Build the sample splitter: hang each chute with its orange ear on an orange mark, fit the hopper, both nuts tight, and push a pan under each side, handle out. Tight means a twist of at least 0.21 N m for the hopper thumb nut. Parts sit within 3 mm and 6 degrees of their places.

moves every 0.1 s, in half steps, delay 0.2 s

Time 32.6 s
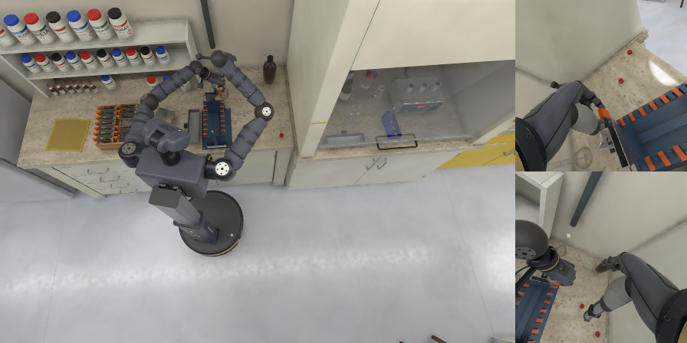C570 R458805502500600500518500598096t515488623i521606624m504606625r487607622l472604602e508794431 L444862510499600500400499492008t515471625i515439626m507455564r490458557l478459552e355829469

L498560501
L495546502
L494534505
L493524503
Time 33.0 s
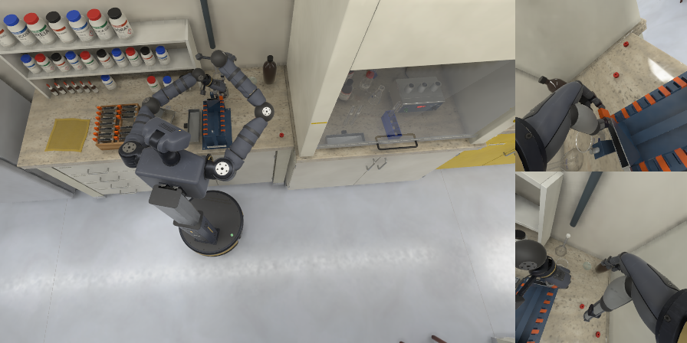C570 R458805502500600500518500598096t515488623i521606624m504606625r487607622l472604602e508794431 L444877510498600500400498492008t515471625i515439626m507455564r490458557l478459552e355836468

L494518501
L496512500
L499510498
hold
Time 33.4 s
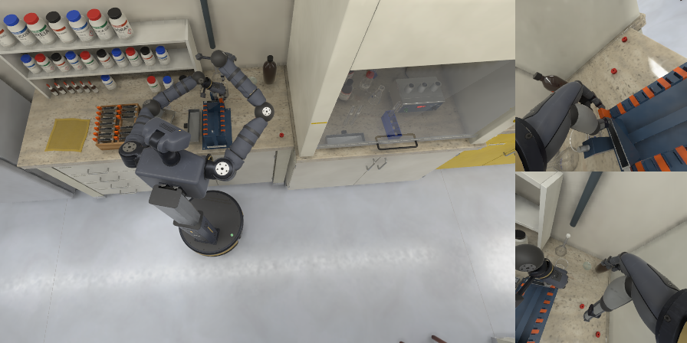C570 R458805502500600500518500598096t515488623i521606624m504606625r487607622l472604602e508794431 L442883511498600500400498492008t515471625i515439626m507455564r490458557l478459552e354839467

hold
hold
hold
hold
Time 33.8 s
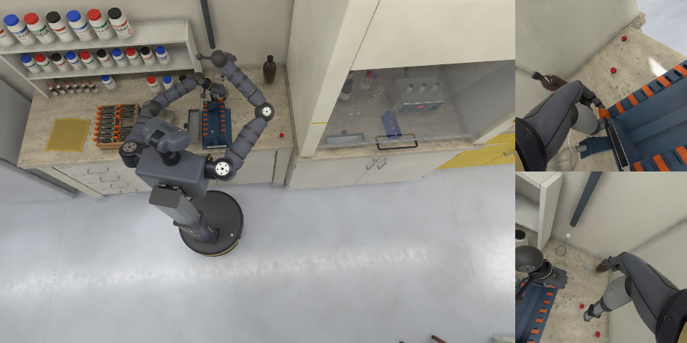C570 R458805502500600500518500598096t515488623i521606624m504606625r487607622l472604602e508794431 L442884511498600500400498492008t515471625i515439626m507455564r490458557l478459552e354840467

Lt500495499i501504499
L500498500t500499500i500500501
L500496500t500501500i500499500
L500494500t500503500i499498499
L500488500t500504500i499497499
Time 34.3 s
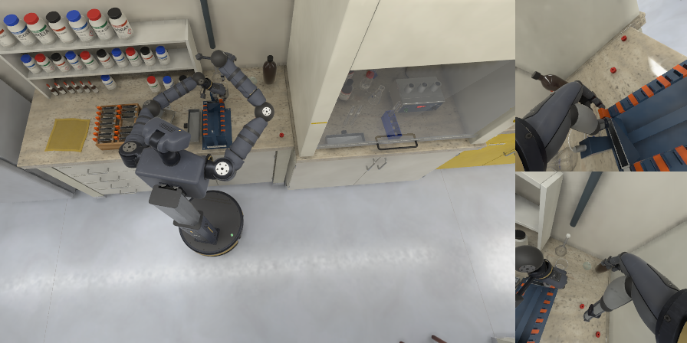C570 R458805502500600500518500598096t515488623i521606624m504606625r487607622l472604602e508794431 L442884511498600500400498492010t515471625i515437627m507455564r490458557l478459552e354840467

L499478498t500507499i499491499m500500502r500500502l500500502
L497456499t500510499i500487499m500502504l500500503e493472508
L490440498t500507500i500490500m500501504r501503504l500501503
L465448492m500500506r500503504l500500503
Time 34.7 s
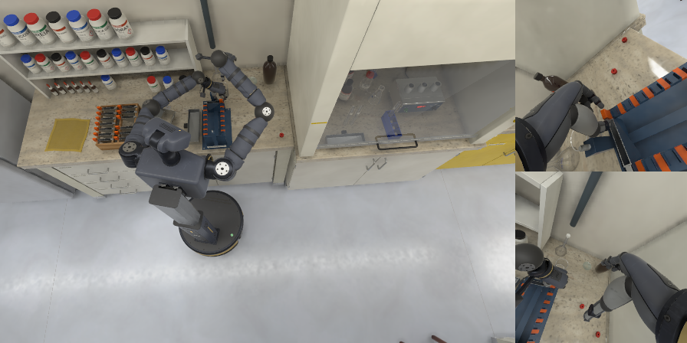C570 R458805502500600500518500598096t515488623i521606624m504606625r487607622l472604602e508794431 L442881510498600500400498492019t515477625i515431625m507456565r490458559l478459553e354839467

L438468484i500499500m500500506r500502504l500500502
L405490480l500500502
L385506474r500500502
L375514472499500498500
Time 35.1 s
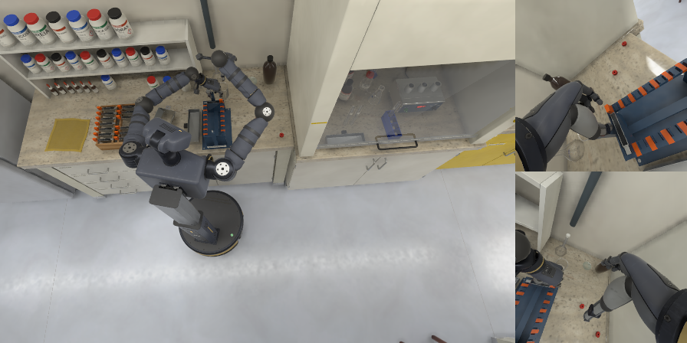C570 R458805502500600500518500598096t515488623i521606624m504606625r487607622l472604602e508794431 L433871508498600500400498492028t515483625i515424625m507457573r490461563l478459557e346835468

L374514470r500499501l501500501e381512460
L374514470m500500501r500499501e384504452
L374514470r500499501e388500443
L372514471l500501501
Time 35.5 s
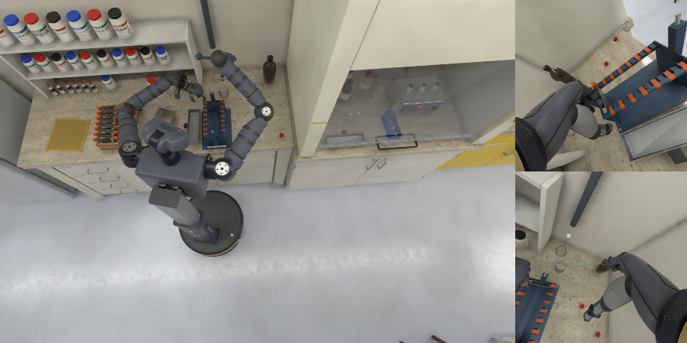C570 R458805502500600500518500598096t515488623i521606624m504606625r487607622l472604602e508794431 L407874502499600501400499492027t515483625i515424625m507457574r490460565l478460558e321838462

L372512471
L372514471
L372514471
L374514470
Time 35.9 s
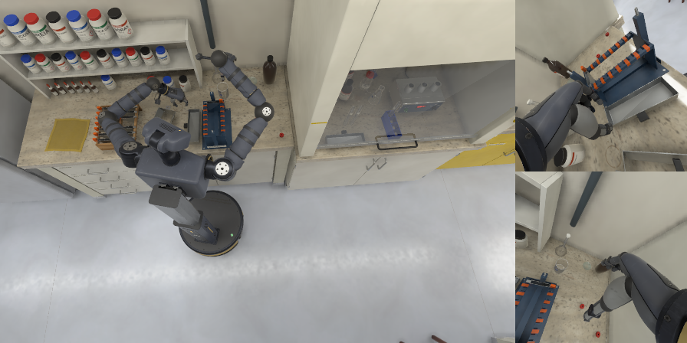C570 R458805502500600500518500598096t515488623i521606624m504606625r487607622l472604602e508794431 L380876496499600501400499492027t515483625i515424625m507457574r490460566l478461559e298838448

L374512470
L374512470499500498500
L375514472
L373514472
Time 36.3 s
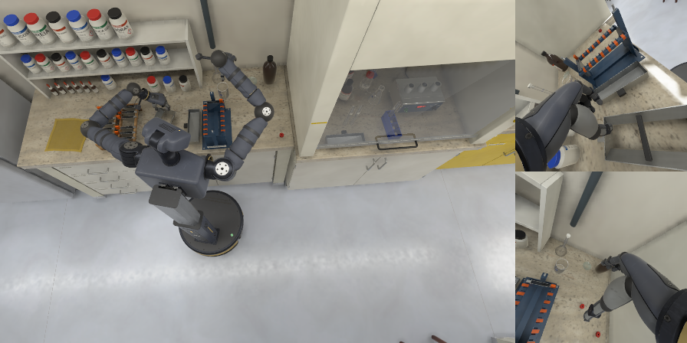C570 R458805502500600500518500598096t515488623i521606624m504606625r487607622l472604602e508794431 L352879489499600500400499492027t515483625i515424625m507457574r490460566l478461559e282833431

L373512472
L374512470
L374514470
L374514470
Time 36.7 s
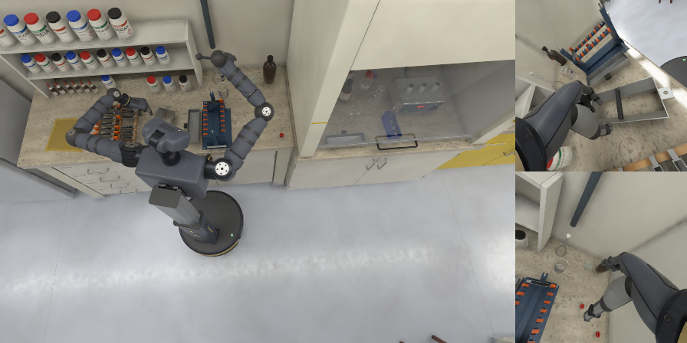C570 R458805502500600500518500598096t515488623i521606624m504606625r487607622l472604602e508794431 L325882483500600500400500492027t515483625i515424625m507457574r490460566l478461559e272824414

L375514472
L379512472
L387512475
L407510479
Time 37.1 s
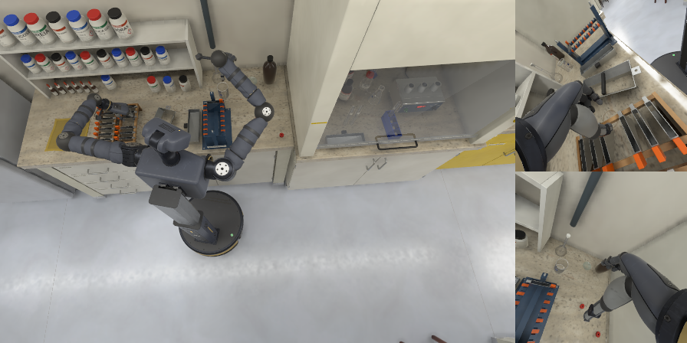C570 R458805502500600500518500598096t515488623i521606624m504606625r487607622l472604602e508794431 L298885476500600500400500491027t515483625i515424625m507457574r490460566l478461559e269815404

L431510483
L460512490
L484516494
L497512499
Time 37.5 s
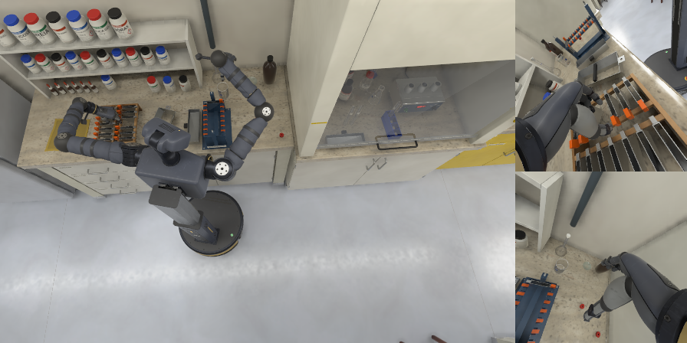C570 R458805502500600500518500598096t515488623i521606624m504606625r487607622l472604602e508794431 L280887472500600500400500492027t515483625i515424625m507457574r490460566l478461559e269813401

L500504500500500500500
hold
hold
hold
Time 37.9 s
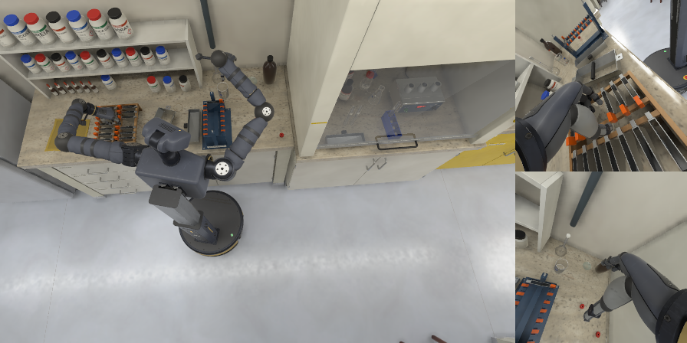C570 R458805502500600500518500598096t515488623i521606624m504606625r487607622l472604602e508794431 L279889471500600500400500492027t515483625i515424625m507457574r490460566l478461559e269813402

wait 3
L501510497t500494499i500504500
L500522496i500505500
L500534496t500495500i500505500
L497540499t500496500i500505500
L499536503t500497500i500505500
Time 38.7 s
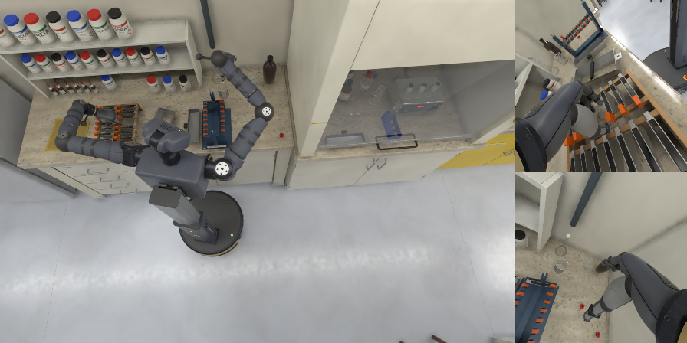C570 R458805502500600500518500598096t515488623i521606624m504606625r487607622l472604602e508794431 L279891471500600500400500492022t515478624i515427625m507457574r490460566l478461559e269814402

L501526502t500496500i500505500
L500514500t500496500i500505500
Lt500496500i500505500
Lt500496500i501505500
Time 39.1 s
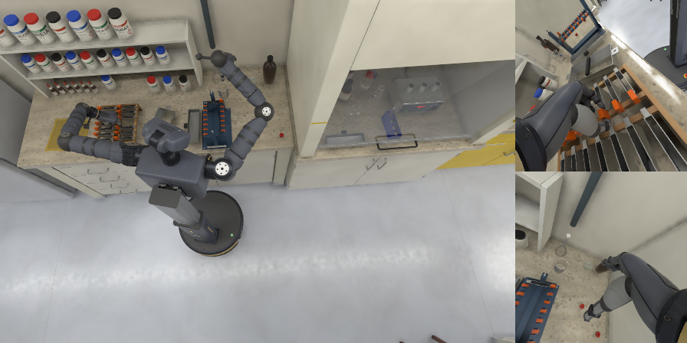C570 R458805502500600500518500598096t515488623i521606624m504606625r487607622l472604602e508794431 L279899471500600500400500492015t515474624i515433625m507457574r490460566l478461559e269817404

Lt500496500i501505500
Lt500499500i500502500
Lt500495498i500505498m500500498r500500499l501500499
Lt501493498i501507498m500500497r500500497l501500497
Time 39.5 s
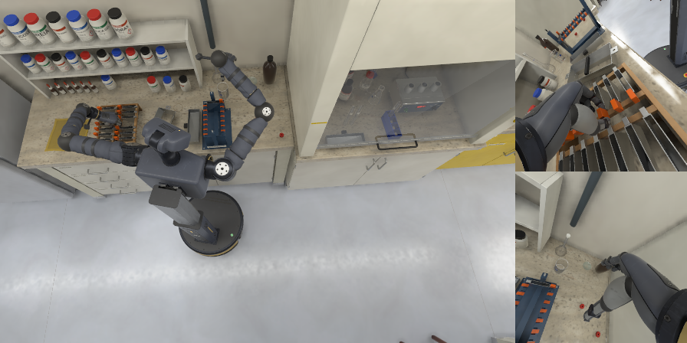C570 R458805502500600500518500598096t515488623i521606624m504606625r487607622l472604602e508794431 L279899471500600500400500492009t515471625i516437626m507457574r490460566l478461559e269817404

Lt500494499i501506499m500500497
Lt500495499i501505499m500500497r500500497l500500497
Lm500500497r500499498l500499498
L502498499r500499498
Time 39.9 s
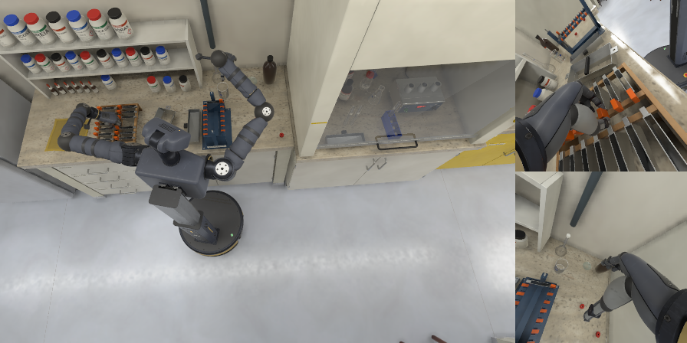C570 R458805502500600500518500598096t515488623i521606624m504606625r487607622l472604602e508794431 L279899471500600500400500492008t515470624i516438626m507457571r490460563l479461557e269817404

L500490496m500500498
L501478493
L500458496
L501438497
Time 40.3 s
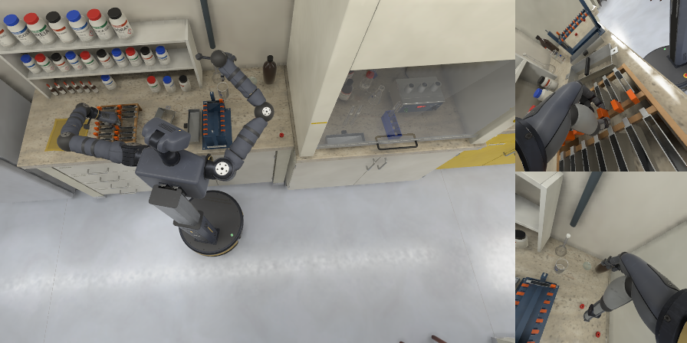C570 R458805502500600500518500598096t515488623i521606624m504606625r487607622l472604602e508794431 L279898471500600500400500492008t515470624i516438626m507457569r490459561l479460555e269816404

L501426497e495484480
L502420499
L505418502t501495499
L515422504t501494499i500506498m500500499r500499499l500500499
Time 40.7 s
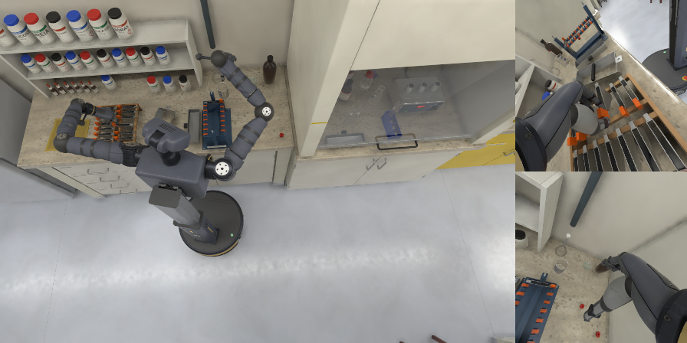C570 R458805502500600500518500598096t515488623i521606624m504606625r487607622l472604602e508794431 L279887470500600500400500492008t515470624i516438626m507457568r490459561l479460555e269812400

L542440509t501493499i500507498m500499498r500499498
L571460516t501492498i501508498l500500498
L599476523m500499498r500499498
L615484526l500499499
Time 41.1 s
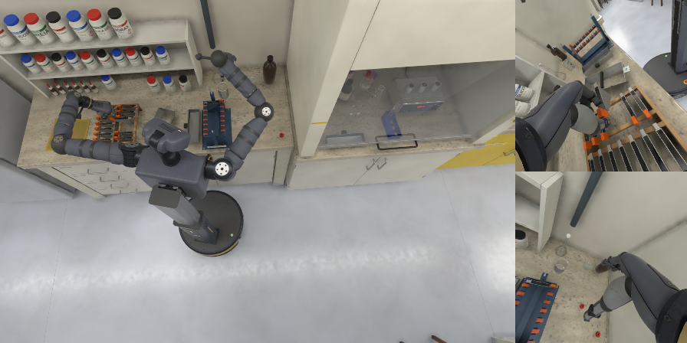C570 R458805502500600500518500598096t515488623i521606624m504606625r487607622l472604602e508794431 L285870471500600500400500492008t515470625i515438626m507456567r490458560l478460554e268809397

L622486526t501493498
L622486526
L622486526t501495499i501507498
L622486526t501497499i501505498l501501500
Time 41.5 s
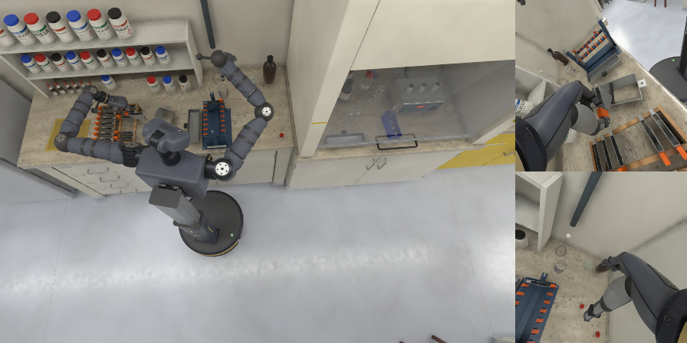C570 R458805502500600500518500598096t515488623i521606624m504606625r487607622l472604602e508794431 L309867477500600500400500492008t516469624i515438626m507455565r490458558l478459553e269813401

L622486526t500496499m500501501r500501501l501501501
L621486528m500501502e531544578
L621486528r500501502l500500502
L622486526
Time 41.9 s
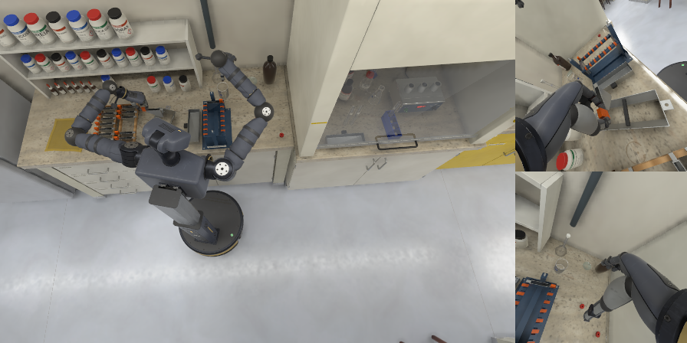C570 R458805502500600500518500598096t515488623i521606624m504606625r487607622l472604602e508794431 L335864483500600500400500492009t516470624i516438625m507456566r490458559l479460553e272823414

L622486526
L622486526
L622486526
L622488526
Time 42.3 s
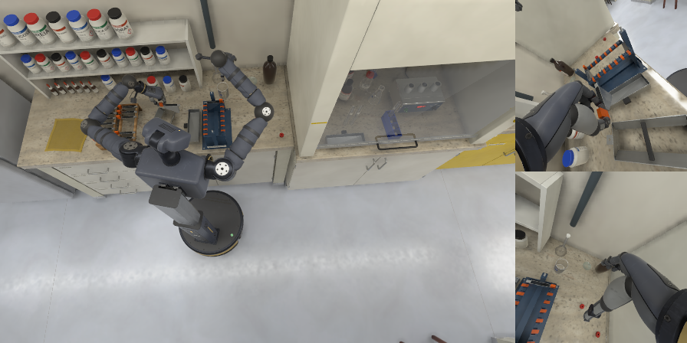C570 R458805502500600500518500598096t515488623i521606624m504606625r487607622l472604602e508794431 L361861489500600500400500492008t516470624i516438625m507456567r490459560l478459555e282831433

L622486526i500506499e588506576
L622486526t501494499l500500499e592498570
L617486526i501507498m500500499r499499499e592494561
L612488524t500493498i501509497r499499498l500500498
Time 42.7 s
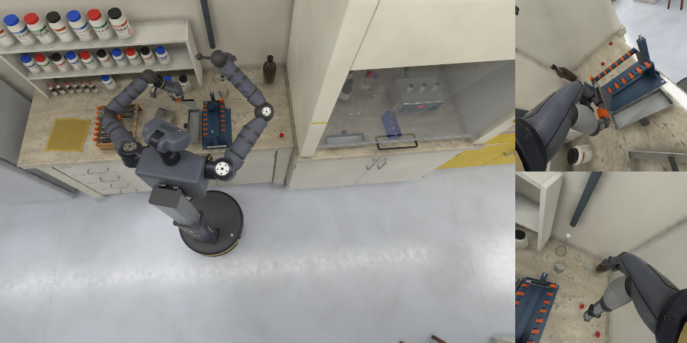C570 R458805502500600500518500598096t515488623i521606624m504606625r487607622l472604602e508794431 L387858495500600500400500492008t516470624i515438626m507456567r490459560l478459555e300835451

L597488519m500499498
L577490515i501508498r500500498
L551494510
L529496506t501494499i501506499
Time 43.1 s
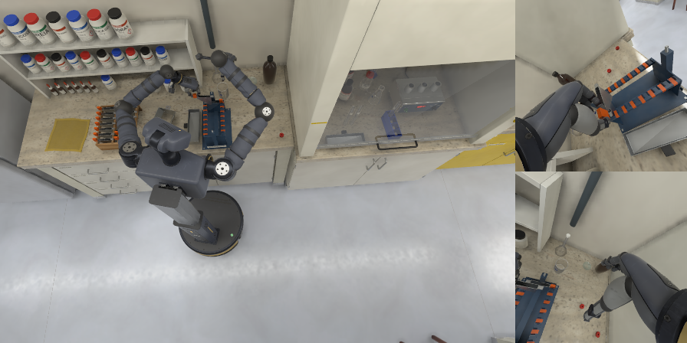C570 R458805502500600500518500598096t515488623i521606624m504606625r487607622l472604602e508794431 L410856500500600500400500492008t515470624i515439625m507455566r490458559l478459553e319834462

L512498501t501496500i501505499m499501501r500500501
Ll501500501
Lm500501502r500500502l501500502
hold
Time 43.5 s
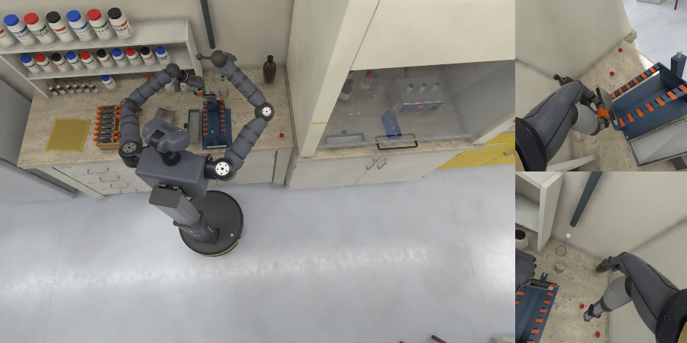C570 R458805502500600500518500598096t515488623i521606624m504606625r487607622l472604602e508794431 L416855501500600500400500492009t516470625i516438626m506456566r490458558l478459553e327833465

hold
hold
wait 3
L502510499501502497500
L503522497502502495500
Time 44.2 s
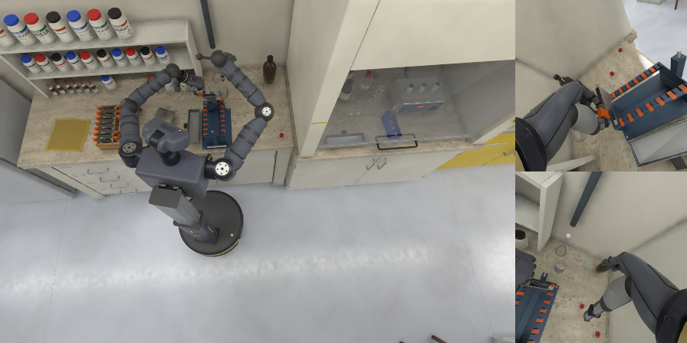C570 R458805502500600500518500598096t515488623i521606624m504606625r487607622l472604602e508794431 L416855501500600500400500492008t516470625i516438626m507456567r490458560l479460554e326833465

L503540501502500495500
L502554504504500494500
L502568504
L501572502e492532488
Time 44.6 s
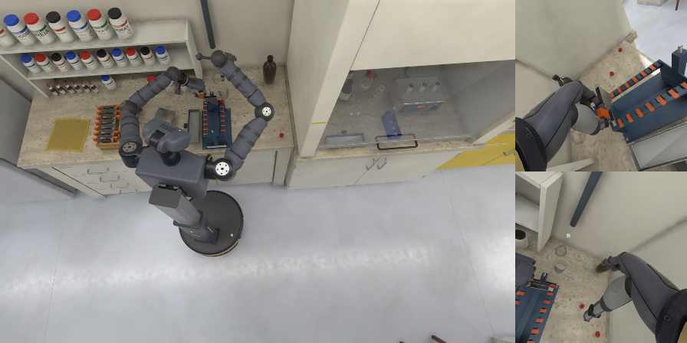C570 R458805502500600500518500598096t515488623i521606624m504606625r487607622l472604602e508794431 L416861501503600501400503492008t516470625i516438626m507456567r490458560l479460554e325836464

L501570502e495526489
L501560502
L503546503
L504534505
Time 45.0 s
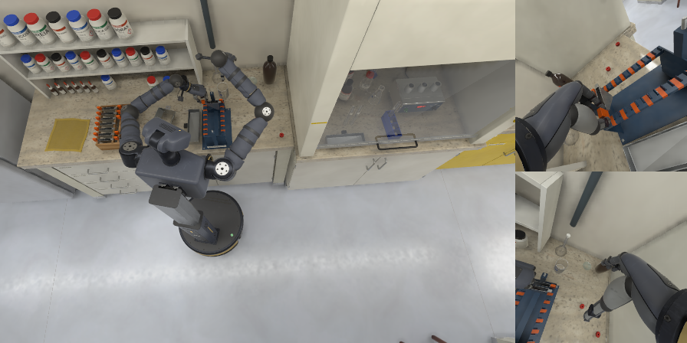C570 R458805502500600500518500598096t515488623i521606624m504606625r487607622l472604602e508794431 L416876502504600502400504493008t516470625i516438626m507456567r490458560l479459554e324843461

L506522504
L507516501
L504512500
L500514500i500504499m500500501
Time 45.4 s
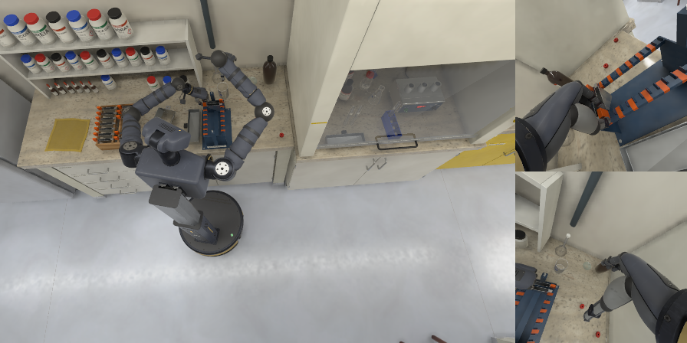C570 R458805502500600500518500598096t515488623i521606624m504606625r487607622l472604602e508794431 L417883503505600502400505493008t516471625i516438626m507456567r490458560l479460554e325847460

L500510500t500494498
Lt500493498
Lt500492498i501505499m500499499
Lr500500499l500500499
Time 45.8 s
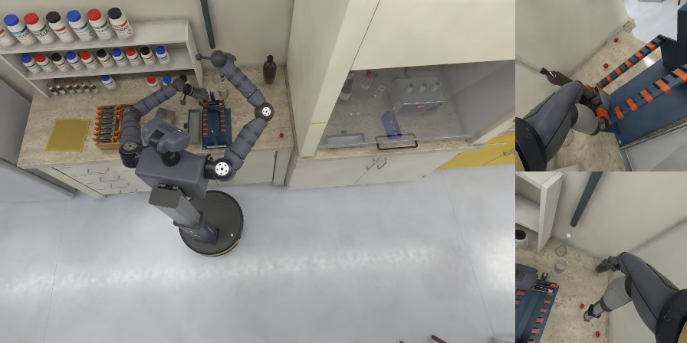C570 R458805502500600500518500598096t515488623i521606624m504606625r487607622l472604602e508794431 L418884503505600503400505493009t516472625i515439625m507457568r490458560l479460554e325847460

Lt500491498i501506498m500499498r500500498
Ll500499498
Lm500500498
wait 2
L501506497498500501500
L502504495496500502500
L501504497494500501500
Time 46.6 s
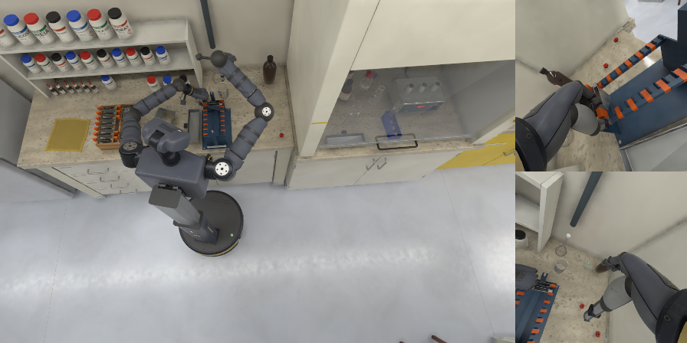C570 R458805502500600500518500598096t515488623i521606624m504606625r487607622l472604602e508794431 L418884503505600503400505493009t516471625i516440625m507455565r490458558l478459552e325848460

L502504504492500502500
L500506504
L500508504496500502500
L500514504496500502500
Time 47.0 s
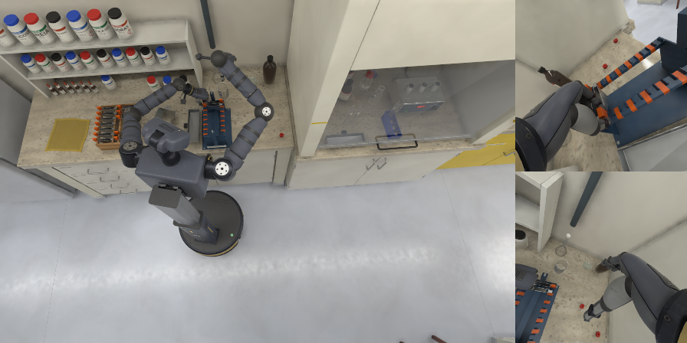C570 R458805502500600500518500598096t515488623i521606624m504606625r487607622l472604602e508794431 L418884502505600499400505492009t516472625i516440625m507456565r490458558l478459552e326847460

L500516504
L499516503
hold
hold
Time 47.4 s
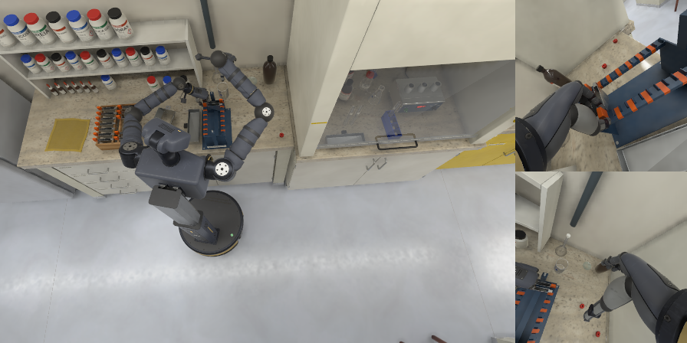C570 R458804502500600500518500598096t515488623i521606624m504606625r487607622l472604602e508794431 L418884503504600497400504492009t516472625i516440625m507456565r490458558l478459552e327848461

hold
Li500504499r500499499
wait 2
L500504496
L502494490
L503488492
L503484497
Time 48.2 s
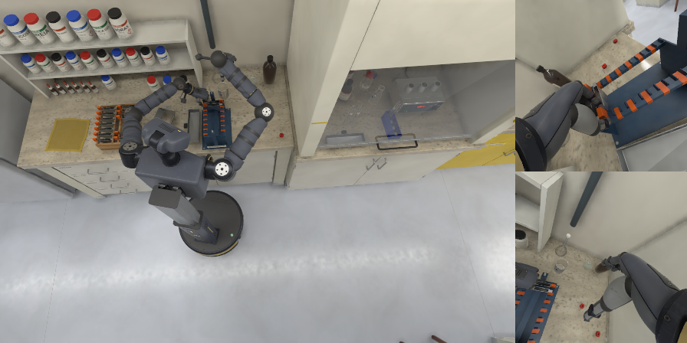C570 R458804502500600500518500598096t515488623i521606624m504606625r487607622l472604602e508794431 L418884502504600497400504492009t516472625i516440625m507456565r490457557l478459552e327848461

L503488497
Lt499490498i501506499
L502498499t499492498i501505499
hold
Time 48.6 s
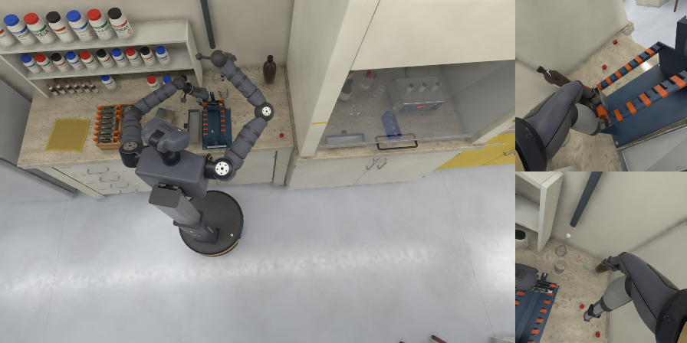C570 R458805502500600500518500598096t515488623i521606624m504606625r487607622l472604602e508794431 L418882501504600497400503492009t516471625i515439625m507456565r490457557l478459552e327847461

Lt499491497i501507498
hold
hold
Li501506498
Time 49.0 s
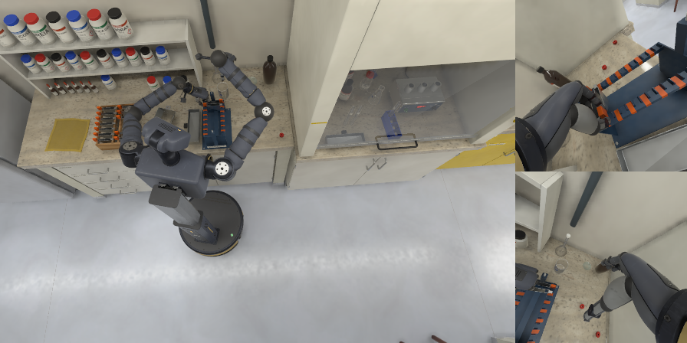C570 R458805502500600500518500598096t515488623i521606624m504606625r487607622l472604602e508794431 L418882501504600497400503492009t516471625i515439626m507456565r490457557l478459552e327847461

hold
hold
L501504497497502499500
L502506495497502497500
L501506497493500494500
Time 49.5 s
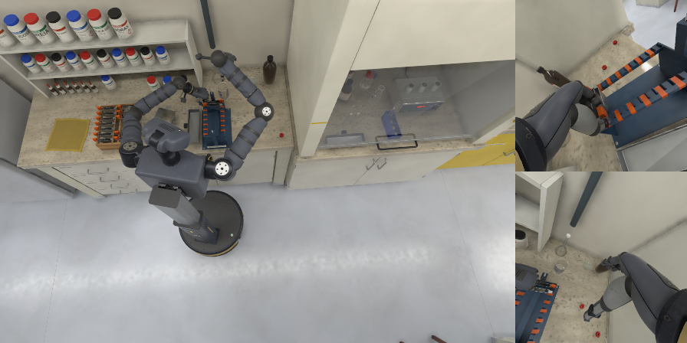C570 R458805502500600500518500598096t515488623i521606624m504606625r487607622l472604602e508794431 L418882501504600497400503492009t516471624i515439625m507456565r490457557l478459552e327847461

L499504503491500495500
L499504507491502495500
L499504507493502494500
L499504507493502494500
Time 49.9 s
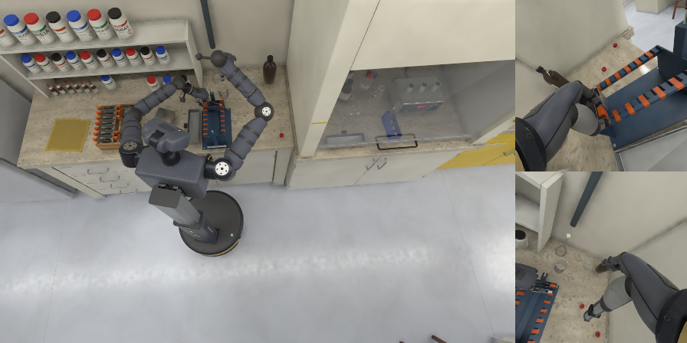C570 R458805502500600500518500598096t515488623i521606624m504606625r487607622l472604602e508794431 L418883501507599492401506492009t516471624i515439625m507456565r490457557l478459552e327848460

L499504507491502495500
L499504507491502495500
L499506507494502496500
L501508506497500497500t500493499i501504500
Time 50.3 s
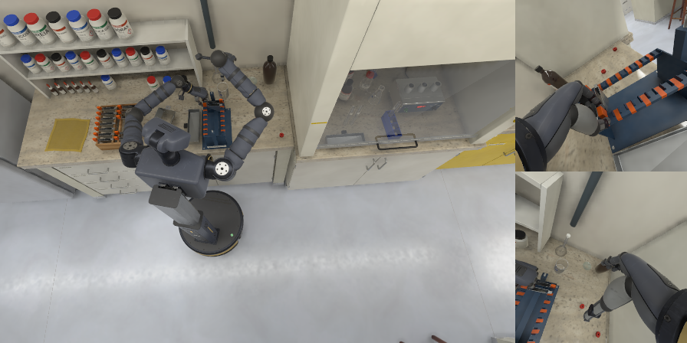C570 R458805502500600500518500598096t515488623i521606624m504606625r487607622l472604602e508794431 L418884502511599487401510493009t515471624i515439625m507456565r490457557l478459552e328849460

L503512503497500499500i501504499m500500501r500501501l501501501
L503516501t500492498i501505499
L503520501t500490498
Lr500500499l500499500
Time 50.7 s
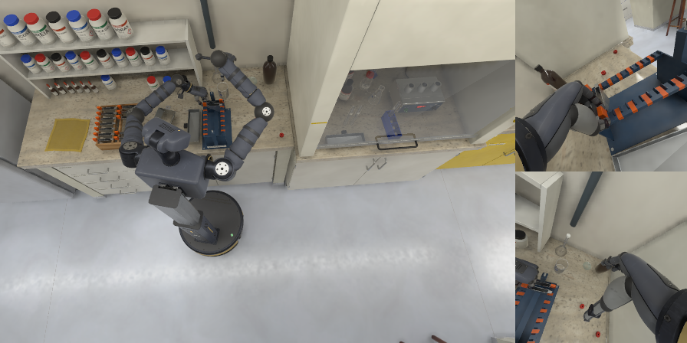C570 R458804502500600500518500598096t515488623i521606624m504606625r487607622l472604602e508794431 L418884503513598483401512494009t515472625i516439626m507456565r490458558l478459552e330850460

Lm500500499r500499499l500499499
Li500507498
hold
hold
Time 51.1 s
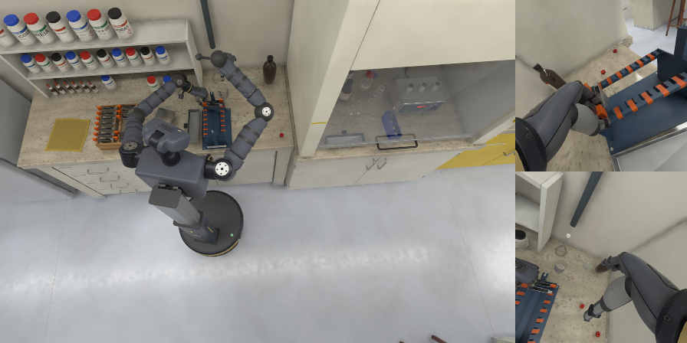C570 R458805502500600500518500598096t515488623i521606624m504606625r487607622l472604602e508794431 L418886504513598483401512494010t515472625i516438626m507456565r490458558l478459553e330850460

L502500495
L503492492
L503488492
L503484497
